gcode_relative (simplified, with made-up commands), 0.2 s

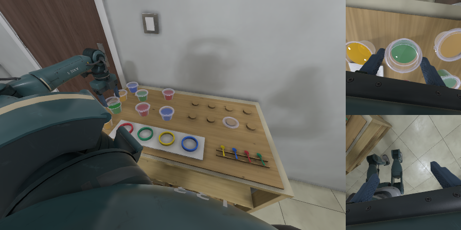R 281 -265 337, 0 0 -100, 0 -100 0, 110. L 229 645 88, -1 0 -100, 92 39 -1, 76. Base. Head 45 43. Camera 88 59 462, 52 52 -68, 71 -71 0

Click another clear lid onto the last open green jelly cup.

T2 G91 G1 X2.4 Y-1.0 Z-11.5 A0.0 B0.0 C0.0 S73.7
